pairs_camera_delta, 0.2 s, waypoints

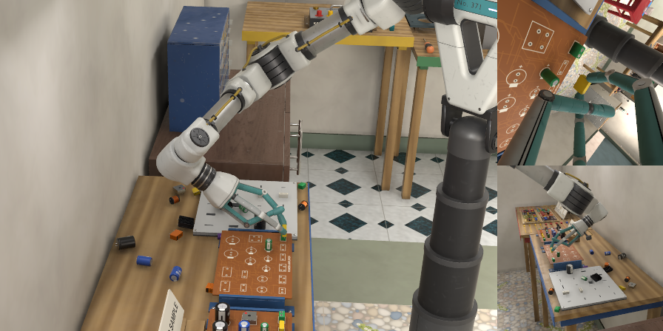R 72 148 1817, 80 56 24, 60 -70 -38, 42, tips 0 45 164, 18 7 199, -16 8 200. Base. Camera 1033, 2 -89 -45

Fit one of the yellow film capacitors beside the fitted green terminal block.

position x=-2 y=+21 z=+11 rotation rx=+0.1 ry=-0.3 rz=+0.7 grip=-16 thumb thumb_x=+0 thumb_y=+0 thumb_z=+0 index index_x=-14 index_y=-1 index_z=-4 middle middle_x=+14 middle_y=-2 middle_z=-4 | base forward=+0 left=+0 turn_left=+0.0
